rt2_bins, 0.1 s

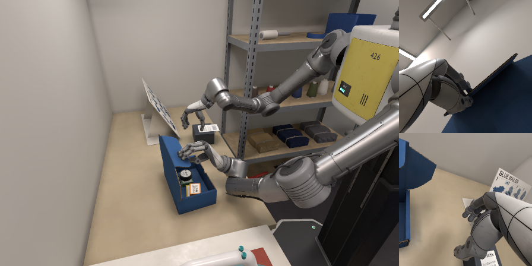R 672 -241 172, 0 0 -100, 92 -38 0, 65, tips 12 10 134, 25 92 136, 7 90 135, -11 91 132. L 708 42 208, 96 28 -9, -13 14 -98, 4, tips 17 -42 134, 26 -63 137, 6 -61 136, -11 -56 131. Base. Camera 652 696 700, -1 -86 -51, -100 1 0

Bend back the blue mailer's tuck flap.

0 128 128 128 128 128 128 140 129 131 128 128 125 128 128 126 128 128 125 128 128 128 128 128 128 128 245 128 128 128 128 128 128 128 128 128 128 128 128 128 128 128
